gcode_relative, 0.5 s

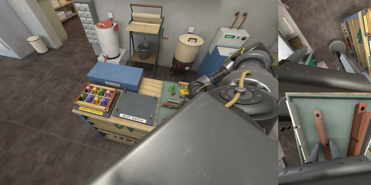R 189 -440 917, 0 0 -100, 80 -60 0, 32. L 415 481 1358, 0 0 -100, 0 -100 0, 110. Base. Head -36 53. Camera 111 -44 1607, 49 -36 -80, -59 -81 0

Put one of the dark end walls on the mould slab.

T1 G91 G1 X0.1 Y-0.1 Z-15.3
